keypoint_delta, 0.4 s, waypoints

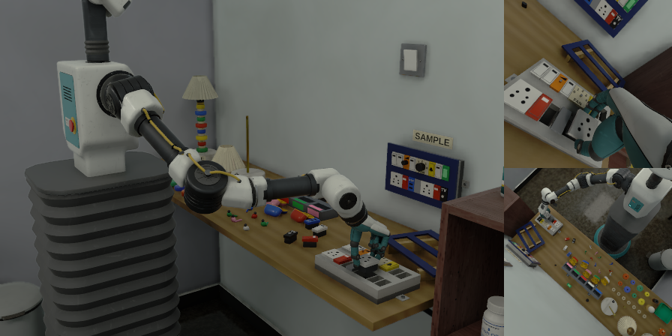R 285 602 1292, 0 100 0, 85 0 53, 43, tips 15 16 124, 23 74 125, 6 74 125, -10 43 56, -22 42 51. Base. Camera 682, 0 27 96, 100 1 0

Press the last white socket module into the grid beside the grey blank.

R501508502512500506489500492t501520496i499490498m500490497r500500500l500500500 B500499500
